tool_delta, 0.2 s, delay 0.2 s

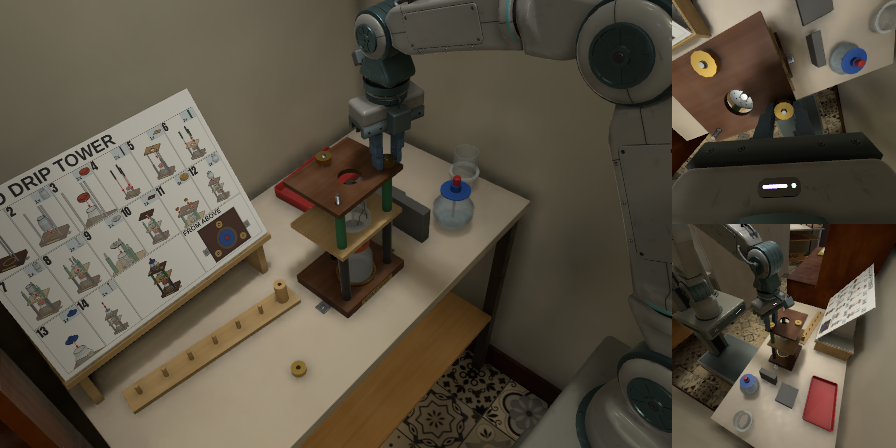R 46 560 714, 0 100 0, 88 0 48, 26. Camera 844, -5 70 71, 100 7 0

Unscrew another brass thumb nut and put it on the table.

R499498501500500469474
